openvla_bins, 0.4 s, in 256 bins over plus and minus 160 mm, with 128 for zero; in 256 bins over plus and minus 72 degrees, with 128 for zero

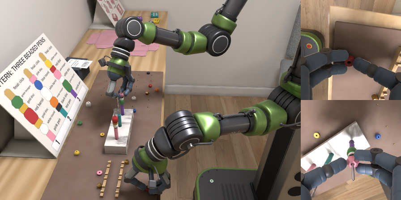R -103 -11 960, 1 82 57, 51 -49 70, 11, tips 0 -15 130, 12 13 131, -12 14 131. L -9 250 768, -7 82 56, -100 -7 -2, 7, tips 0 12 129, 12 -12 130, -12 -12 130. Base. Camera 666, 0 -82 -57

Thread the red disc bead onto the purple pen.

130 92 115 128 128 128 46 128 123 128 128 133 128 128 132 128 113 56 139 129 142 136 8 128 128 128 128 128 128 128 128 128 128 128 128
